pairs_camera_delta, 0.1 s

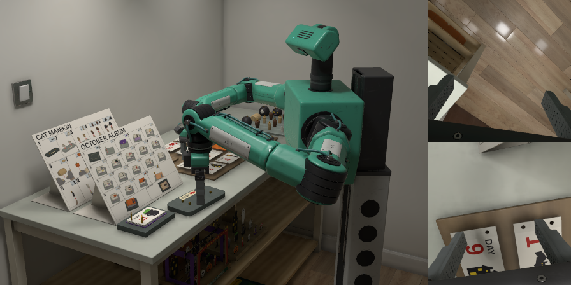R -83 66 2315, -1 95 31, -86 -16 48, 85. L -38 135 1556, 0 95 32, 2 32 -95, 110. Base. Camera 876, 0 -95 -32

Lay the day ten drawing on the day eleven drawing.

R: position x=-23 y=-15 z=+46 rotation rx=+0.2 ry=+0.0 rz=+0.1 | L: position x=+0 y=+0 z=+0 | base forward=+0 left=+0 turn_left=+0.0
